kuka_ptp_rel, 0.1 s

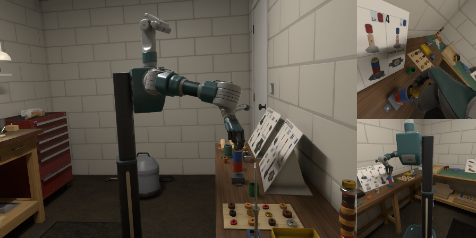R joints 76 48 -96 119 62 -115 163, 423 -212 178, 1 2 -100, -1 -100 -2, 25, tips 13 25 124, 24 64 126, 6 67 126, -10 42 56, -22 42 51. Torso joints 799. Base. Camera -111 -1448 515, 20 97 -14, 98 -21 -5

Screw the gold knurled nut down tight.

PTP_REL {A1 1.65, A2 1.19, A3 -2.67, A4 2.56, A5 -3.50, A6 2.53, A7 -5.09}
GRIP(32.6)
SET_thumb({thumb_x 0.5, thumb_y -3.0, thumb_z 0.0})
SET_index({index_x 0.0, index_y 4.7, index_z -0.5})
SET_middle({middle_x 0.0, middle_y 3.8, middle_z -0.5})
SET_ring({ring_x 0.4, ring_y -1.2, ring_z 1.3})
